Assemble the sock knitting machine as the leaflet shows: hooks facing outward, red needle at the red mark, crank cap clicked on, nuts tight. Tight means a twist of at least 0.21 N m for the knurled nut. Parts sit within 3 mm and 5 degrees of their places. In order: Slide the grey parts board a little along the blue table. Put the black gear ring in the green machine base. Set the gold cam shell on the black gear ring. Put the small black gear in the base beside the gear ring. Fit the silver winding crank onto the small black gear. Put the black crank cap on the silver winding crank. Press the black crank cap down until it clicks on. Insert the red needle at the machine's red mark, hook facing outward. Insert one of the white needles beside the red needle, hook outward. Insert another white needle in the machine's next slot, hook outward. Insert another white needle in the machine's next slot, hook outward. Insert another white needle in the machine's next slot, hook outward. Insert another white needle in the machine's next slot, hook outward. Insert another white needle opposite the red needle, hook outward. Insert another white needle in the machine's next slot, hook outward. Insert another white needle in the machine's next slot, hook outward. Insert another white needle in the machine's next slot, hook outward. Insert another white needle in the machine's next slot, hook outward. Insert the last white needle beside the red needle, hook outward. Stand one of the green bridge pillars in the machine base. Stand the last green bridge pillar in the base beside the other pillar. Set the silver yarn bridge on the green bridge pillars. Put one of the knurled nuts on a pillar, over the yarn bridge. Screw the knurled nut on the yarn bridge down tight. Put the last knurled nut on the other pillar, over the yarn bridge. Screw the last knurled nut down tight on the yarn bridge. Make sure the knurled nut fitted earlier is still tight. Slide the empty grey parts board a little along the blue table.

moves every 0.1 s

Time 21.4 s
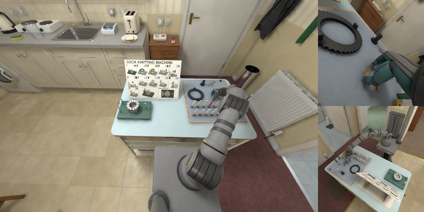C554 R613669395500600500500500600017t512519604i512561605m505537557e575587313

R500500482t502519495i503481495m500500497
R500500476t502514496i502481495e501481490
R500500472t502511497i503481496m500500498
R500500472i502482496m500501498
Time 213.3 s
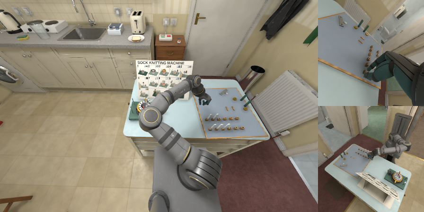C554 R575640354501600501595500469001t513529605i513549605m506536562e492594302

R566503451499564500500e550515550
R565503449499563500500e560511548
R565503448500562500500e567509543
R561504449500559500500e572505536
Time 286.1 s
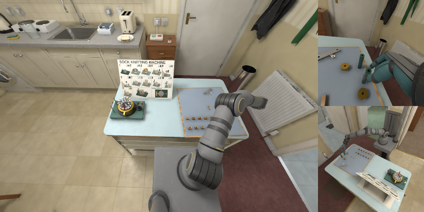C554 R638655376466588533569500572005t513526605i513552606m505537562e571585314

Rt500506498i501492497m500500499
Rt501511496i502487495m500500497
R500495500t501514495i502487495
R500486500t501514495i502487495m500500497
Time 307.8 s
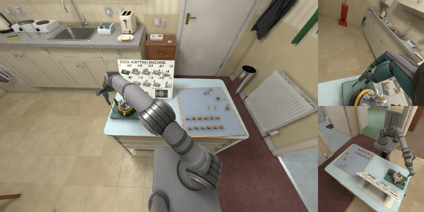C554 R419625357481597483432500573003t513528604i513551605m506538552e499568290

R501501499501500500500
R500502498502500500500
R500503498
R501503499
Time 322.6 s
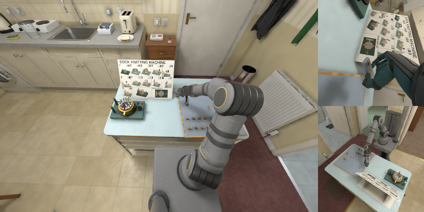C554 R536648383526588540416500555011t514523591i515555592m506538553e551554295

R422490475500489501500t500512495i502487494e480490487
R422490476499489500500t500510496i502489495e481492490
R421490478499489500500t500508497i502491496e481495493
R421490480500489500500t500504498i501494497
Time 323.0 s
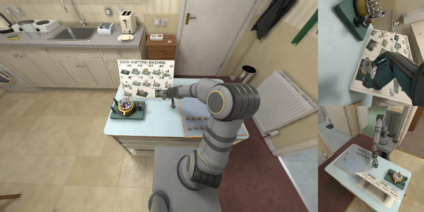C554 R510645376521588542410500544011t514523591i515555592m506538553e545551291

R421490481500489500500
R421489483500489500500
R420489484500489501500
R420488486500489501500
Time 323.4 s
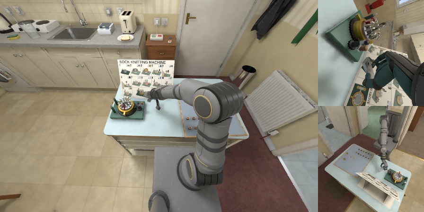C554 R483642371516588545406500533011t514523591i514555592m506538553e535551291

R420488487500489500500
R419487488500489500500
R418488489500489500500
R418488490500489500500
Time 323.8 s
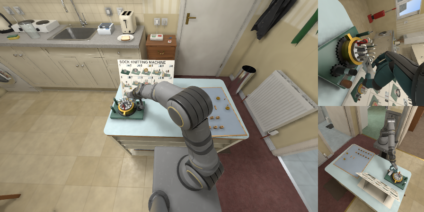C554 R457639368510588546402500521011t514523591i514555592m506538553e519554289

R418488491500489500500t500506498i502493497
R419489491500489500500t500507497i502491496
R422493491501489501500t500508497
R429500492501490501500t500509496i501489495
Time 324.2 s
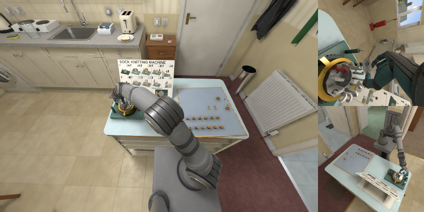C554 R431636365505588547400501509011t514523591i515555592m506538553e504562288

R447510495500492501500t501510496
R466517497500495501500t501511496i502488494
R483515499
hold
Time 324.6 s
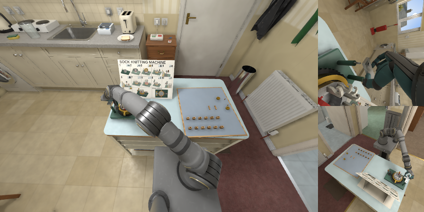C554 R419640364502588547400501503011t514523591i515555592m506538553e496571290

Rt500507497i501492496
R501500500t500504498i500494497
hold
hold
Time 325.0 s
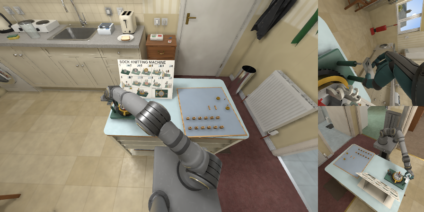C554 R419641364502588547400500503011t514523591i514555592m506538553e496571291

R501501499502499501500i501494497
R501504499504499501500
R501505499504499501500
R501505500
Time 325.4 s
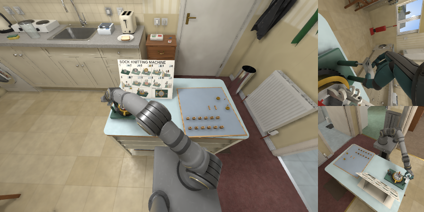C554 R419642364500586551400499502011t514523591i514555592m506538553e497571291

R501504500i501493497
R501504500
R501503501
R501503501
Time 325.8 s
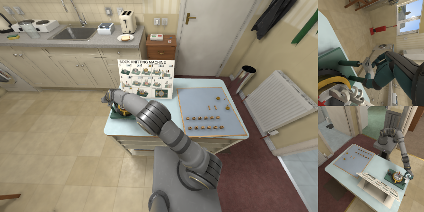C554 R419643364500586551400499502011t514523591i514555592m506538553e497571291

R501504500
R501505500
hold
hold
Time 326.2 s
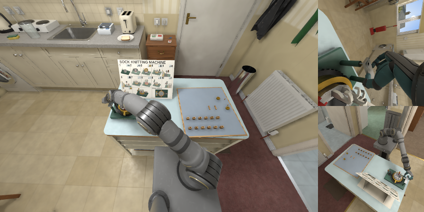C554 R419645364500586551400499502011t514523591i514555592m506538553e497572292

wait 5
R502499500
hold
hold
hold
R501502500500501500500
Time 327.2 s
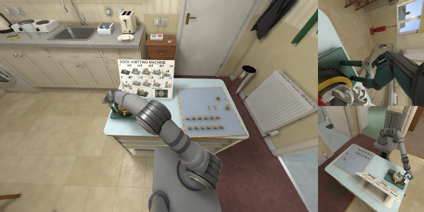C554 R419645364500586551400499502011t514523591i514555592m506538553e497572292

R502504500500502500500
R502507500
R502507500
R501505500500501500500
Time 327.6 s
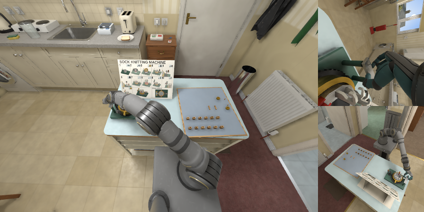C554 R419647364501586551400499504011t514523591i514555592m506538553e496572292

hold
Rt500506498i502492496
Rt500507497i502490495
Rt501509497i502489495
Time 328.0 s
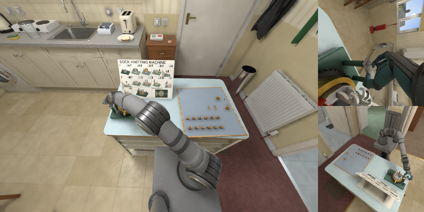C554 R419647364501586551400499504011t513523591i515555591m506538553e496572292

Rt501511496i502488494
R502500500t501513495i502486493
R502497500
R502495501i503486493
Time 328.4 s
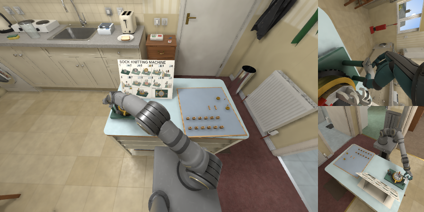C554 R419647364502586551400499504011t513523591i514555592m506538553e496572292

hold
R502497501
R502500500
R502502500t501511495i501487493
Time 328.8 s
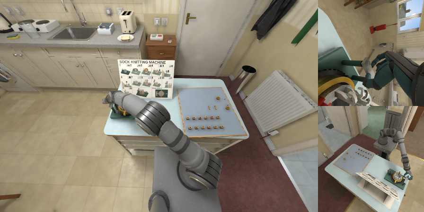C554 R419646364502586551400499504011t514523591i516555592m506538553e496572291

R502503500
R502504500
hold
Rt501511496
